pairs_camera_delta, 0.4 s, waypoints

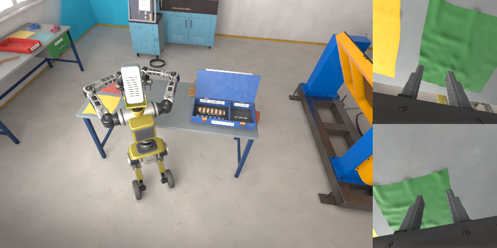R -375 -332 1986, -2 68 73, 99 12 -9, 40. L -567 -267 1900, -3 68 74, 99 12 -7, 40. Base. Camera 1386, 2 -68 -73

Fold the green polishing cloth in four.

R: position x=-80 y=-29 z=-15 | L: position x=+55 y=+73 z=-77 rotation rx=-0.4 ry=+0.1 rz=-0.2
